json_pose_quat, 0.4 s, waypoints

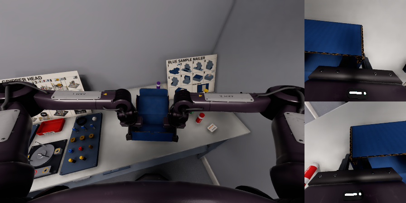R 422 -113 54, 21 0 -98, 3 100 1, 34. L 430 106 55, 21 -2 -98, 3 100 -1, 34. Base. Head 0 49. Camera 137 -1 626, 65 0 -76, 0 -100 0
{"right": {"position": [0.422, -0.113, 0.054], "rotation": [0.108, 0.017, 0.994, 0.001], "gripper": 0.034}, "left": {"position": [0.430, 0.106, 0.055], "rotation": [0.108, 0.016, 0.994, -0.006], "gripper": 0.034}, "base": [0.000, 0.000, 0.000], "head": [0.001, 0.851]}

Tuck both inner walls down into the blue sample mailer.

{"right": {"position": [0.436, -0.132, 0.115], "rotation": [0.010, -0.103, 0.995, -0.001], "gripper": 0.057}, "left": {"position": [0.414, 0.118, 0.112], "rotation": [-0.001, 0.134, 0.991, -0.003], "gripper": 0.060}, "head": [-0.001, 0.850]}
